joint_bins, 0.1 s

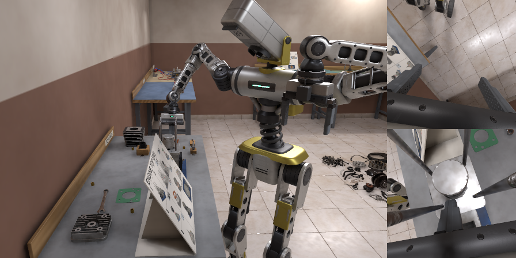R joints 53 126 -101 127 -59 27 -70, 195 -423 931, 36 30 -88, 64 -77 0, 0. L joints 145 64 -119 120 -61 98 -128, 330 270 1183, 0 0 -100, 0 100 0, 110. Torso joints 477. Base. Camera 1117 573 1431, -70 -64 -32, -68 73 0

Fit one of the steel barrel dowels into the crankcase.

128 126 126 127 128 126 128 0 128 127 128 128 128 128 128 255 128 128 128 128
